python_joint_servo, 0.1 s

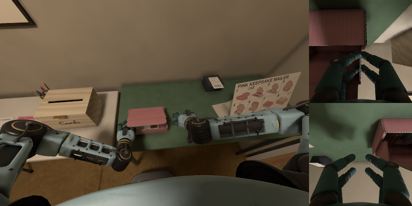R joints 64 63 -109 140 7 -77 8, 391 -191 160, 65 -3 -76, 4 100 -1, 22, tips 19 -19 131, 19 19 131, -19 19 131, -19 -19 131. L joints 61 31 -127 116 -21 -90 31, 415 98 104, 89 -4 -45, 5 100 2, 0, tips 18 6 130, 19 -6 130, -19 -6 130, -19 6 130. Torso joints 793. Base. Head -8 55. Camera 124 -11 702, 57 -8 -82, -14 -99 0
right.servo_j([1.121, 1.101, -1.903, 2.446, 0.117, -1.337, 0.141])
right.gripper.move(0.022)
right.move_thumb(0.019, -0.019, 0.131)
right.move_index(0.019, 0.019, 0.131)
right.move_middle(-0.019, 0.019, 0.131)
right.move_ring(-0.019, -0.019, 0.131)
left.servo_j([1.073, 0.534, -2.223, 2.021, -0.358, -1.566, 0.539])
left.gripper.move(0.000)
left.move_thumb(0.018, 0.006, 0.130)
left.move_index(0.019, -0.006, 0.130)
left.move_middle(-0.019, -0.006, 0.130)
left.move_ring(-0.019, 0.006, 0.130)
torso.move(0.793)
base.move(0.000, 0.000, 0.000)
head.move(-0.137, 0.960)

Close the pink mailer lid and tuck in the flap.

right.servo_j([1.254, 1.104, -1.778, 2.441, 0.591, -1.340, -0.024])
right.move_middle(-0.019, 0.020, 0.131)
left.servo_j([1.073, 0.534, -2.223, 2.020, -0.357, -1.565, 0.538])
left.move_thumb(0.018, -0.015, 0.118)
left.move_index(0.019, 0.028, 0.104)
left.move_middle(-0.019, 0.029, 0.103)
left.move_ring(-0.019, -0.028, 0.103)
head.move(-0.136, 0.960)
